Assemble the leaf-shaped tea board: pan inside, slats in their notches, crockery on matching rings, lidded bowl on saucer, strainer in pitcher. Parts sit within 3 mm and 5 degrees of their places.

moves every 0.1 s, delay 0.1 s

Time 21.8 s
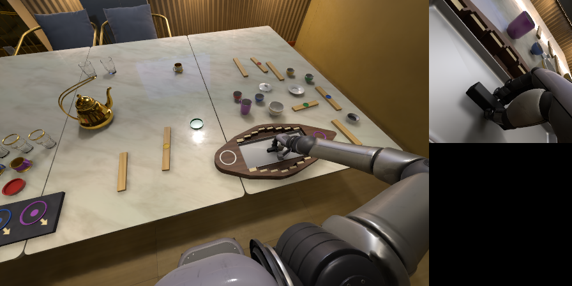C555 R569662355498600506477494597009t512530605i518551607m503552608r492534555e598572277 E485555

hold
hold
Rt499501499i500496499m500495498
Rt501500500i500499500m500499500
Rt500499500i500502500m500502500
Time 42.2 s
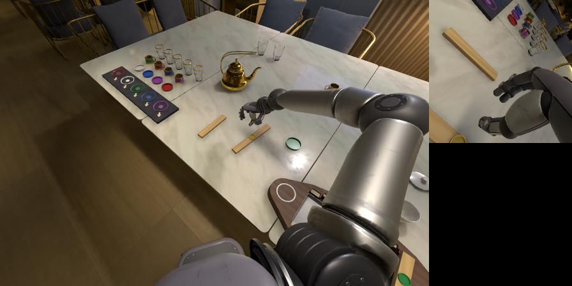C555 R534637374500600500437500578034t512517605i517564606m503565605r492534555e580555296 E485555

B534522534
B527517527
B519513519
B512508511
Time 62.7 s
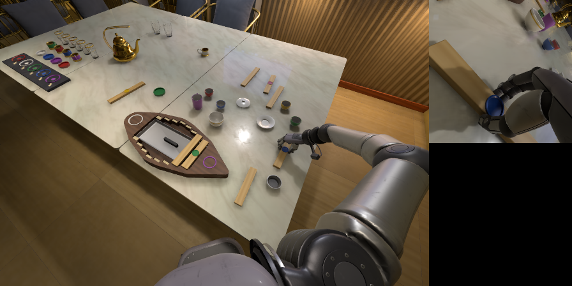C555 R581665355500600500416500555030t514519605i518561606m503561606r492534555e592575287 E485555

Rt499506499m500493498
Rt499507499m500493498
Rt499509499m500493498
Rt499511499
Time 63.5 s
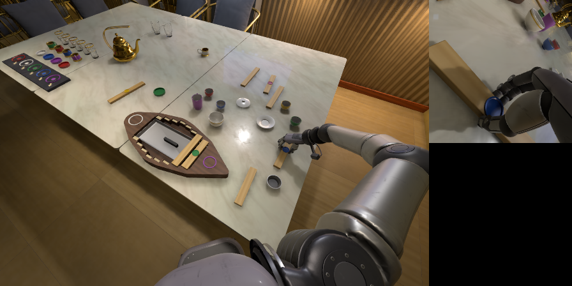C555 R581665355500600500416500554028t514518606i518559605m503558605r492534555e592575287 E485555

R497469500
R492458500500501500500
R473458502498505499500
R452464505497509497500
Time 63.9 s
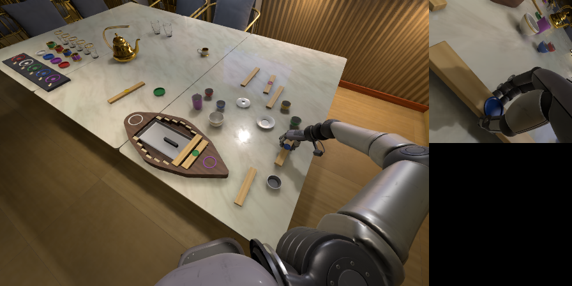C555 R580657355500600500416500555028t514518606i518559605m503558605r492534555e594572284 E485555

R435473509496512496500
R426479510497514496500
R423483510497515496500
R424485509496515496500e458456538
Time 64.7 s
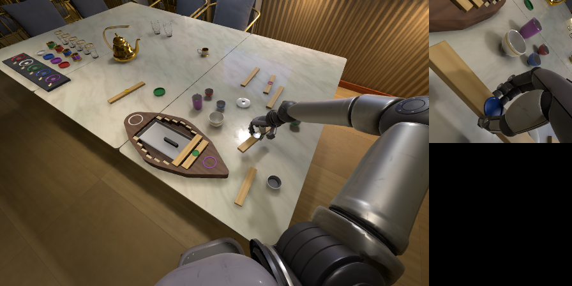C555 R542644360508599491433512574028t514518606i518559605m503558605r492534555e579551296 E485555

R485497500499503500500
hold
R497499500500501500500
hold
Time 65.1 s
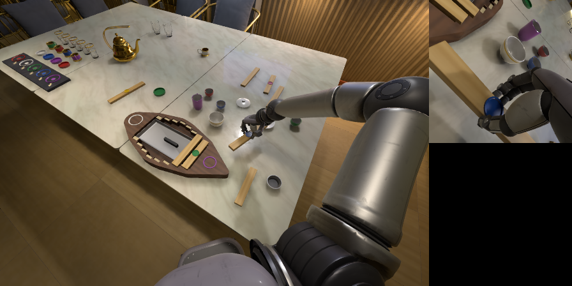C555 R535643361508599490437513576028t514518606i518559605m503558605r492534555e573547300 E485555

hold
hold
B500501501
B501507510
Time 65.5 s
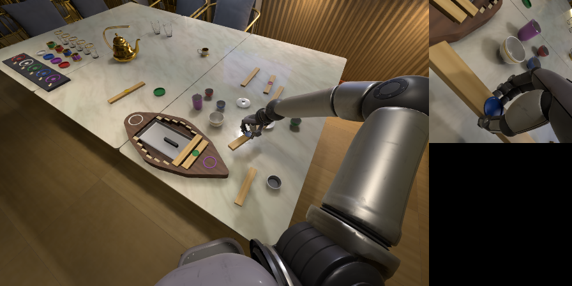C555 R535643361508599490437513577028t514518606i518559605m503558605r492534555e572547300 E485555

B503518525
R496498499 B504530542
B505539555
B505544563
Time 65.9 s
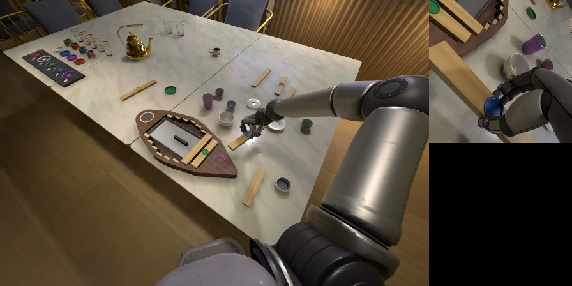C555 R534643361507599490437513577028t514518606i518559605m503558605r492534555e570546300 E485555

B505544564
B504540558
B504532547
B503522532
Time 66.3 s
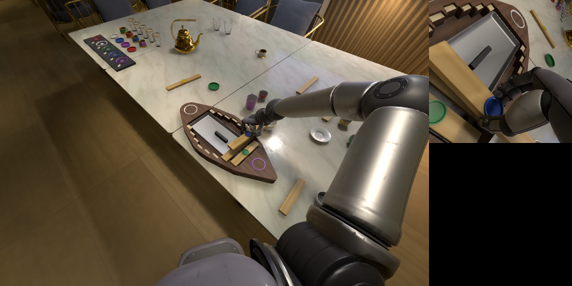C555 R535643361508599490437513577028t514518606i518559605m503558605r492534555e573546299 E485555

B501510515
hold
hold
hold
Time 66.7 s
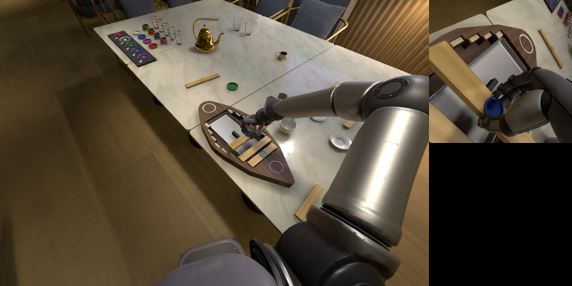C555 R535643361508599490437513577028t514518606i518559605m503558605r492534555e573547300 E485555

hold
hold
hold
hold
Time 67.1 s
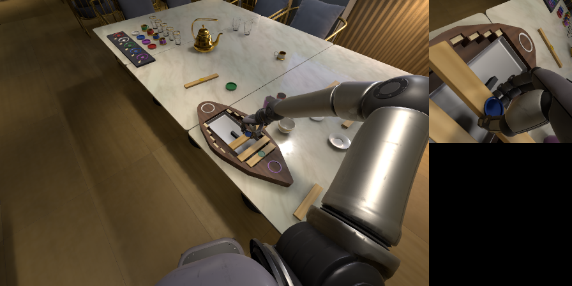C555 R535643361508599490437513577028t514518606i518559605m503558605r492534555e572547300 E485555

R501507499499500499500
R501515499498499499500
R501521499497499498500
R501523500497499499500
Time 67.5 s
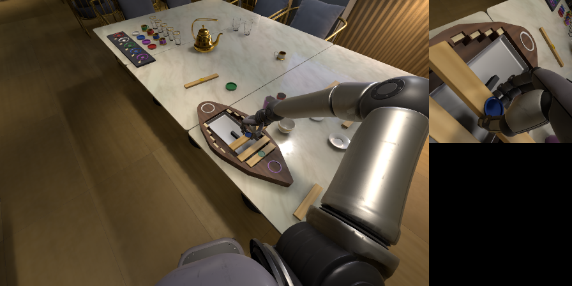C555 R535645361509599489437514576028t514518606i518559605m503558605r492534555e572548301 E485555

R501522500498499499500
R500518499
R500512499
hold
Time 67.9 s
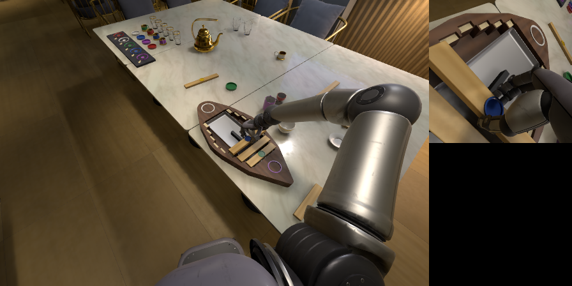C555 R535652361510599486436517575028t514518606i518559605m503558605r492534555e571553303 E485555

hold
hold
hold
R499501499
R499503499
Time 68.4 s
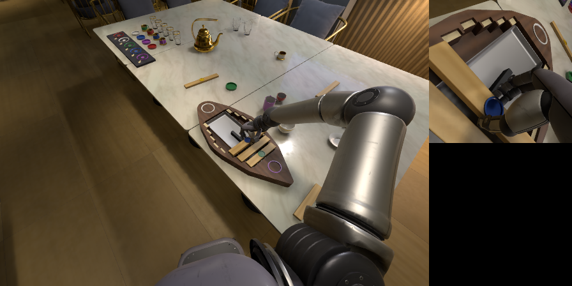C555 R535654361510599486436517575028t514518606i518559605m503558605r492534555e571554304 E485555

R499505499
R499506500
hold
hold
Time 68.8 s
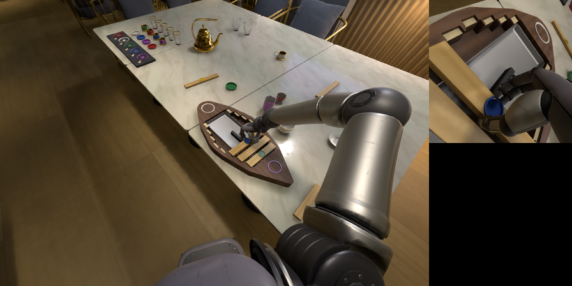C555 R535655361510599486436517575028t514518606i518559605m503558605r492534555e570555304 E485555

hold
R499499499
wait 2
Rt498496500i500505500m500504500
Rt498494500
Rt498493499i499504500m500503499
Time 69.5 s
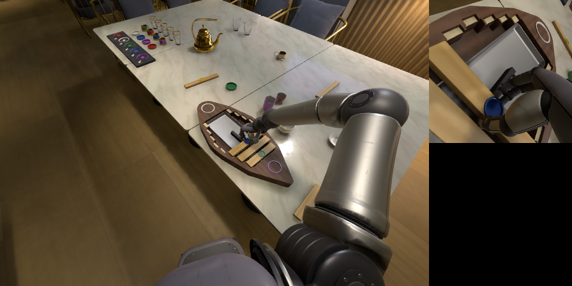C555 R535656361510599486436517575031t513517606i518560605m503559605r492534555e570556304 E485555

Rt498494499i500505500m500504500
Rt499495499i500503500
Rt500497500m500502501
Rt501499500
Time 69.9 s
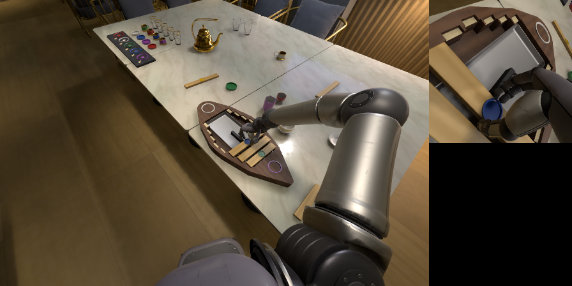C555 R535656361510599486436517575038t512514605i518566605m503564605r492534555e570556304 E485555

Rt501499501
Ri500499500
hold
Rt500498500
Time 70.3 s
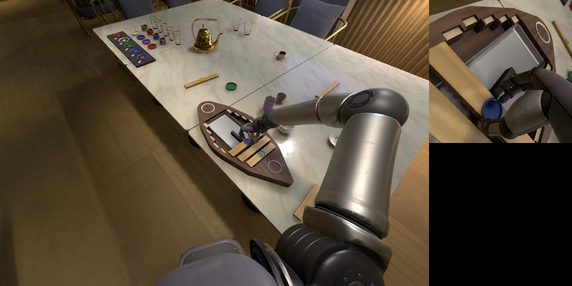C555 R535656361510599486436517575037t513515605i518565605m503564606r492534555e570556304 E485555

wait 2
R499495499
R499488500
R503478502501502499500
R511471504501506500500
R529474510503516500500
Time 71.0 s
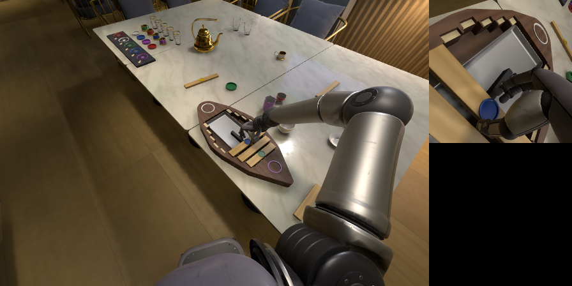C555 R535653362510599486436517575038t513513605i518565605m503564606r492534555e570554304 E485555

R548481515505525501500m500500499
R561489520506532501500
R568492522507535501500i500501500
R570494522507536500500
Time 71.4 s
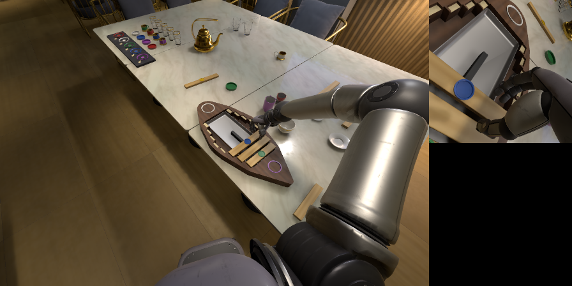C555 R548647366506599488455513588039t513513605i518565605m503564605r492534555e573548300 E485555

R571493522507536500500
R570494522507536500500
R566494521507534500500
R555495518506529500500m501501500
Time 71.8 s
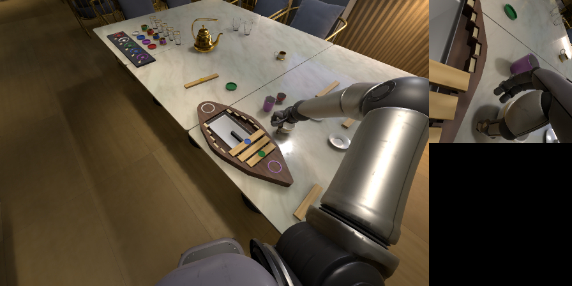C555 R570645373502600494493506600039t513513605i518566605m503564605r492534555e572547300 E485555

R543495514505523500500
R530496509503516500500
R519497505502510500500
R510498503
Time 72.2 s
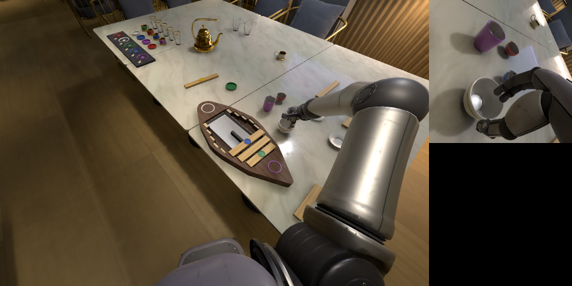C555 R586644379500600499521501598040t513513605i518566605m504565605r492534555e570549302 E485555

hold
hold
hold
hold
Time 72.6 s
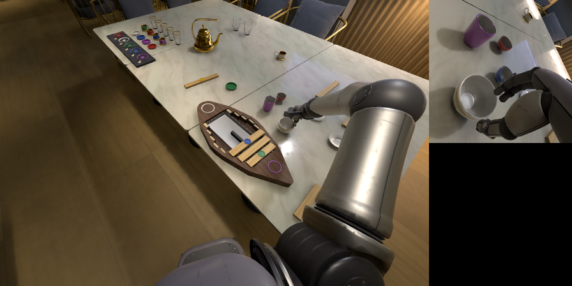C555 R588644380500600500525500597040t513513605i518566605m504565605r492534555e570550303 E485555

B498499501
B493495505
B485489510
B477483516
B469478521
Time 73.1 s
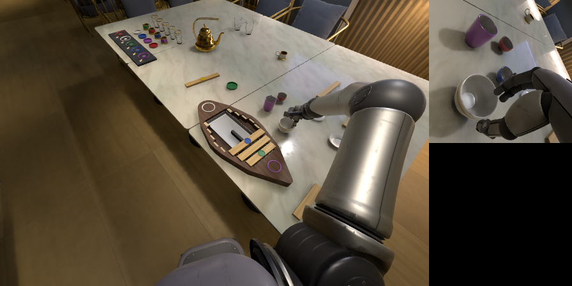C555 R589644379500600500525500597040t513513605i518566605m504565605r492534555e571550302 E485555

B463474525
B458470529
B453466533
B449463536
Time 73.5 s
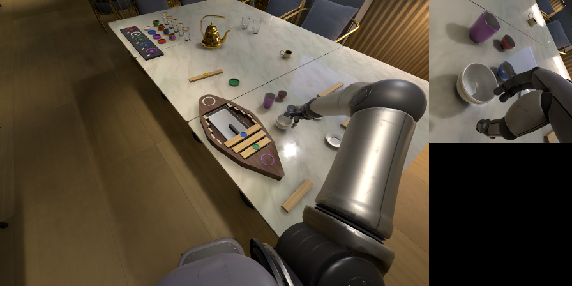C555 R589643379500600500525500597040t513513605i518566605m504565605r492534555e571550302 E485555

B447461537
B445459538
B445459538
B446460538
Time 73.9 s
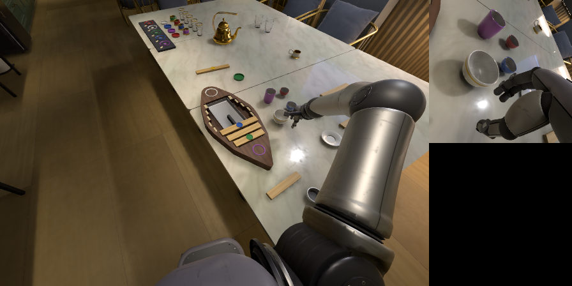C555 R588644380500600500525500597040t513513605i518566605m504565605r492534555e570550303 E485555

B448462537
B450464535
B454466532
B459470528
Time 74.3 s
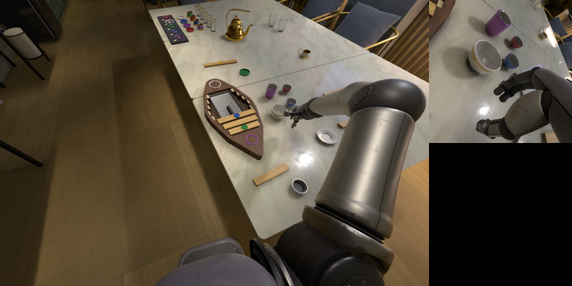C555 R588643380500600500525500597040t513513605i518566605m504565605r492534555e570550303 E485555

B465475524
B471480520
B479485515
B487490510
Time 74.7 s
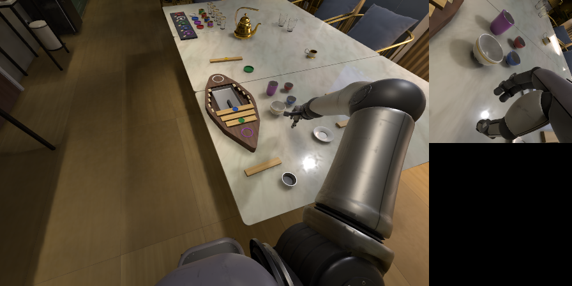C555 R588643380500600500525500597040t513513605i518566605m504565605r492534555e569550303 E485555

B494496504
B498497501
B499494502
B497488505
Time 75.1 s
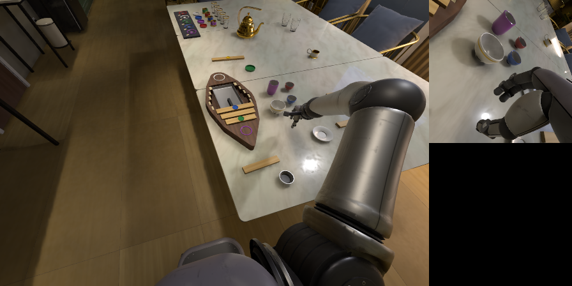C555 R588643380500600500525500597040t513513605i518566605m504565605r492534555e570550303 E485555

B495482507
B494476509
B493470511
B492465513
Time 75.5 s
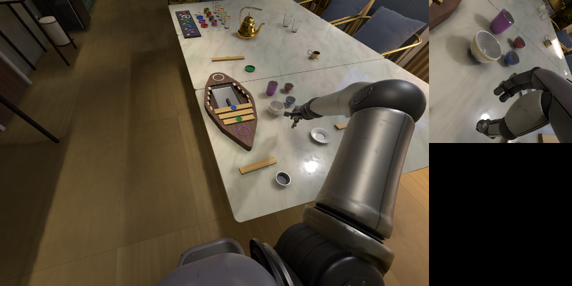C555 R589644380500600500525500597040t513513605i518566605m504565605r492534555e570550303 E485555

B491461515
R500499499 B490457516
B489453518
B488449519
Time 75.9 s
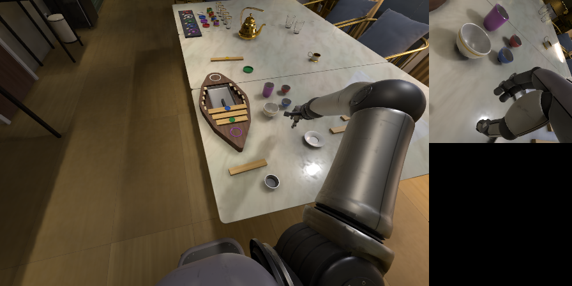C555 R589644380500600500525500597040t513513605i518566605m504565605r492534555e570550303 E485555

B487445521
B486441522
B486438523
B486435524
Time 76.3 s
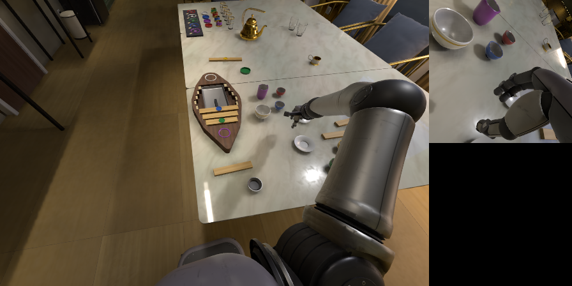C555 R589644380500600500525500597040t513513605i518566605m504565605r492534555e570550303 E485555

B485433526
B485431526
B484430527
B484429527
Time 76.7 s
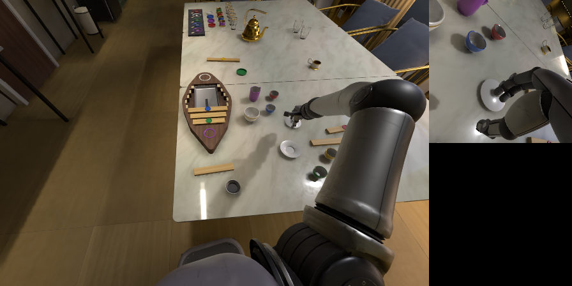C555 R588644380500600500525500597040t513513605i518566605m504565605r492534555e570550303 E485555

B484428527
B484428527
B484428527
B484428527
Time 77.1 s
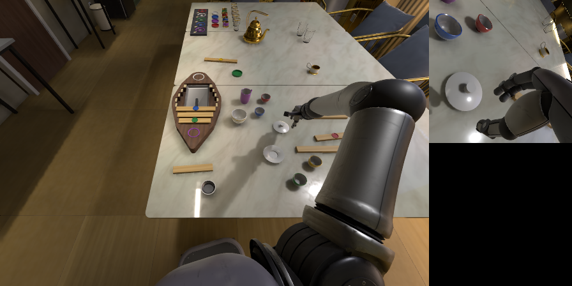C555 R588644380500600500525500597040t513513605i518566605m504565605r492534555e570550303 E485555

B484429527
B484431526
B485433525
B486436524
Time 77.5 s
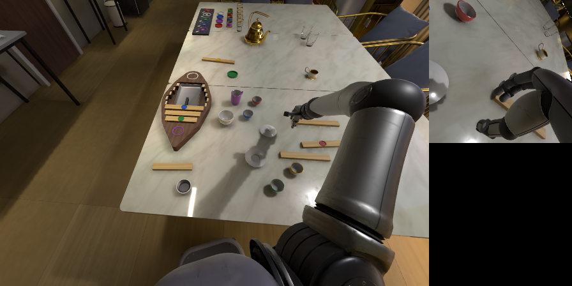C555 R588644380500600500525500597040t513513605i518566605m504565605r492534555e570550303 E485555

B486438524
B486441523
B487444521
B488448519
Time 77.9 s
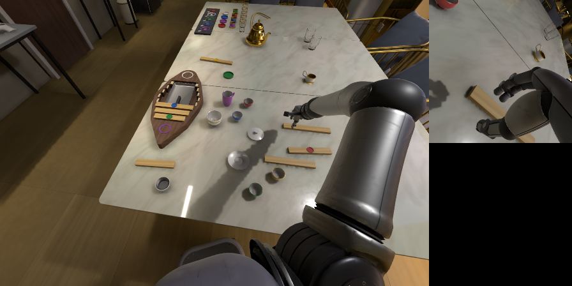C555 R588644380500600500525500597040t513513605i518566605m504565605r492534555e570550303 E485555

B489452518
B490457517
B491462515
B492466513
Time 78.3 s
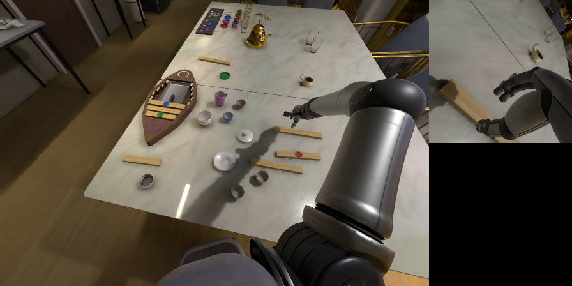C555 R588644380500600500525500597040t513513605i518566605m504565605r492534555e569550303 E485555

B493471511
B494476509
B496481507
B497487505
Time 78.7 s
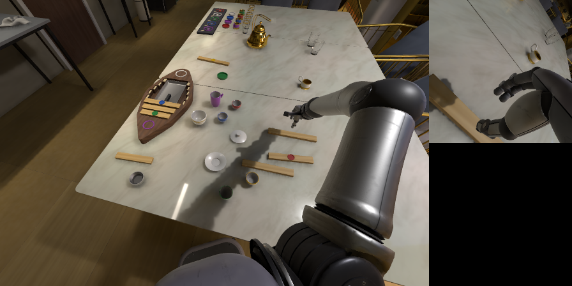C555 R588644380500600500525500597040t513513605i518566605m504565605r492534555e569550303 E485555

B498492503
hold
hold
hold
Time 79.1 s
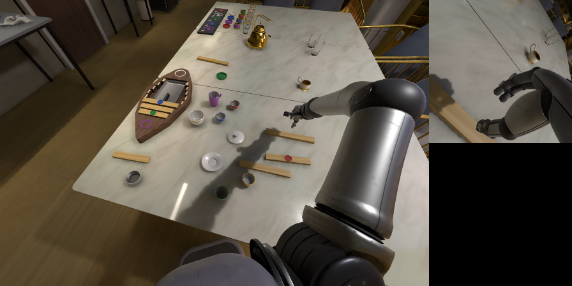C555 R588644380500600500525500597040t513513605i518566605m504565605r492534555e569550303 E485555

hold
hold
R503507497t500496499i502504500m502505500
R507515495500501500500
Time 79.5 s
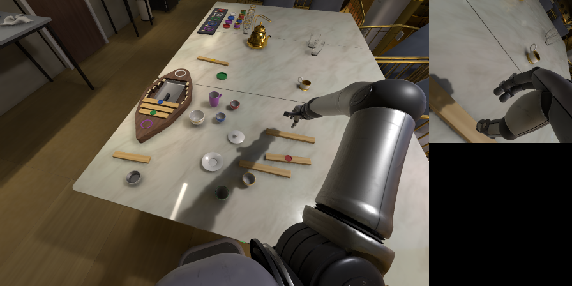C555 R588644380500600500525500597040t513513605i518566605m504565605r492534555e570550303 E485555

R510527494m501504500
R510533494
R508534495
R504528496
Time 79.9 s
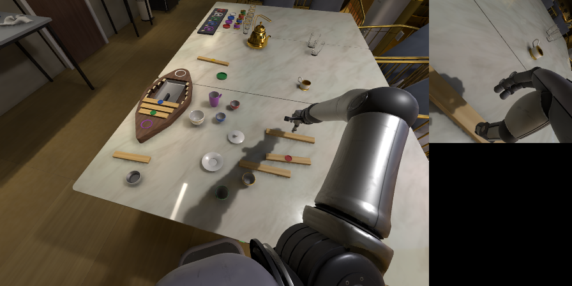C555 R591651378500600500526500597047t513509604i520569605m505569605r492534555e572555303 E485555

R501518497
R500509498
hold
hold
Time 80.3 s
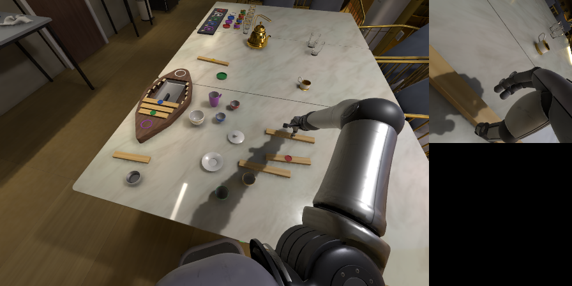C555 R592658377500600500526500597048t513509604i520569605m505569605r492534555e573561304 E485555

hold
hold
R499506500501501500500
R499512500
R499517500
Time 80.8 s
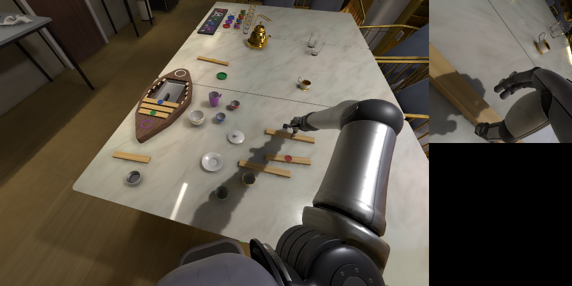C555 R592659377500600500526500597048t513509604i520569605m505569605r492534555e573562304 E485555

R499516500
R499512499
hold
hold
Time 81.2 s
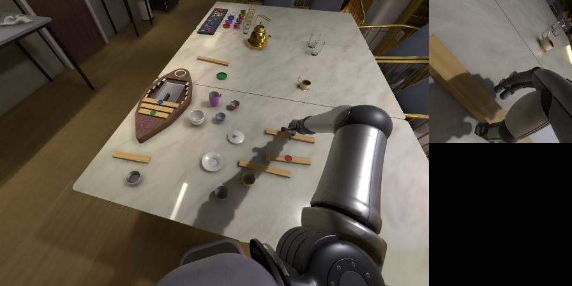C555 R592664378500600500527500596048t513509604i520569605m505569605r492534555e573567305 E485555

hold
hold
Rt501511500i498495500m498496501
hold
Rt501510500i499495500m498496500
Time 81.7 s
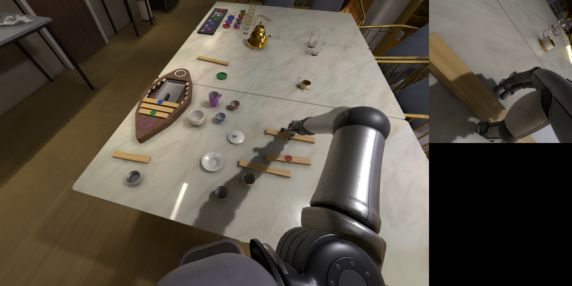C555 R592665378500600501527500596042t513513604i519568605m504568605r492534555e573567305 E485555

Rt501505500i500495500m500495500
Rt501504500i500495500m500495500
Rt500502500i500495500m500495500
Ri499495500m500495500
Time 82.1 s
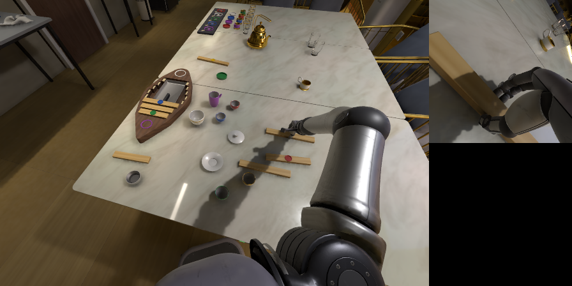C555 R592665378500600501527500596030t514520605i518562606m503562606r492534555e573567305 E485555

Rt500503500i499495500m500494499
Rt500505500i499495500m500494499
Rt500507499
Rt500509499i500496499
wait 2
R500491499
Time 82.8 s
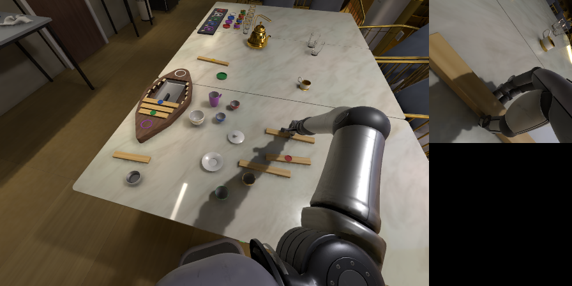C555 R592665378500600500526500596028t514519605i517559606m503559606r492534555e573567305 E485555

R499482499
R498467498500499500500
R498457493498496500500
R496454482495487500500
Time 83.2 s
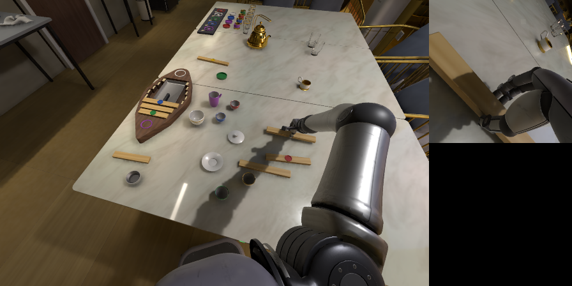C555 R592661377500600501526500596028t514519605i517560606m503559606r492534555e573563304 E485555

R493458470493478500500
R490467463491472501500
R489476463491471501500
R490483470493476501500
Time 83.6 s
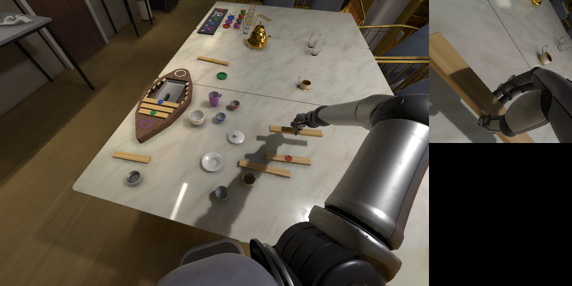C555 R591647370500600494508506599028t514519605i517560606m503559606r492534555e581552295 E485555

R492489478495482500500
R494493487
R496496493498495500500
R498498497
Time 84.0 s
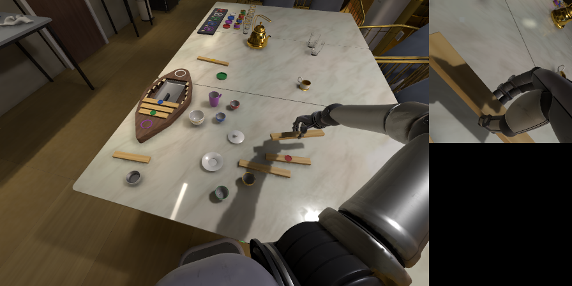C555 R588643362502599488486512598028t514519605i517560606m503559606r492534555e588551286 E485555

hold
hold
hold
B501501500
B502505500
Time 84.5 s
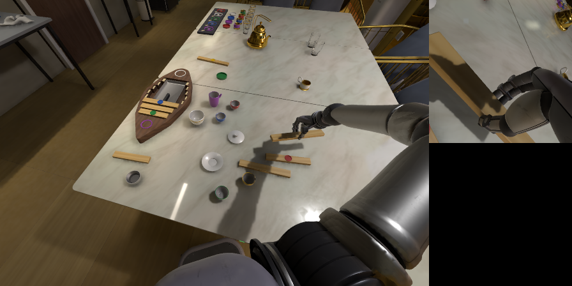C555 R588643361502599487485513598028t514519605i517560606m503559606r492534555e588551286 E485555

B504510499
B506515498
B509521498
B511526498
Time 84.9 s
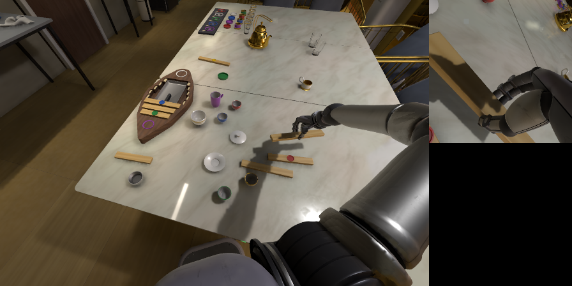C555 R588643362502599487485513598028t514519605i517560606m503559606r492534555e588551286 E485555

B513531497
B515535496
B517539496
B519544496
